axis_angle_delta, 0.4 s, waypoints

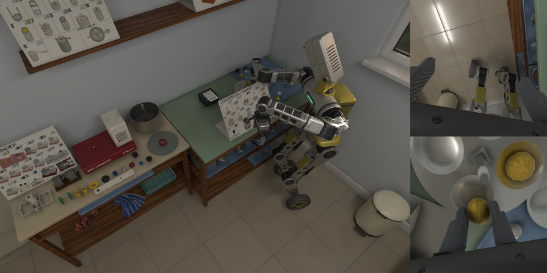R 314 -468 916, 0 0 -100, -37 -93 0, 28. L 490 231 1166, 0 0 -100, 0 -100 0, 110. Base. Camera 839 1038 2154, -6 -64 -76, -99 12 -3

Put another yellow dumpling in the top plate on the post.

right position: 1.2 0.1 -2.4; rotation: -0.16 -0.98 -0.12 0.3; gripper: 2.8
left position: 0.0 0.0 0.0
base: 0.0 0.0 0.0
